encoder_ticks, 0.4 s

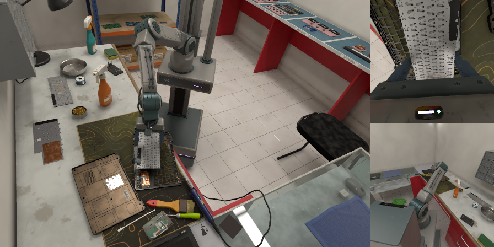R joints 27 59 46 72 -43 66 -172, 691 -30 813, 0 -1 -100, 26 -97 1, 94. Torso joints 435. Base. Camera 1351 144 1615, -71 -3 -71, -16 98 12
2352,2723,2572,2870,1554,2800,86,94,435,0,0,2048

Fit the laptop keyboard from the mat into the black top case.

2383,2794,2715,2842,1421,2873,89,85,433,0,0,2048
